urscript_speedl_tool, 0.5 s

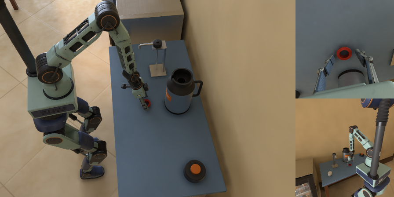R -9 1300 812, 26 96 3, -8 0 100, 80. Camera 1334, 0 84 54, 100 0 0

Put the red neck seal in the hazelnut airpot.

speedl(in_tool([0.000, 0.000, 0.000, 0.00, 0.00, 0.00]), a=5)
rq_move(169)
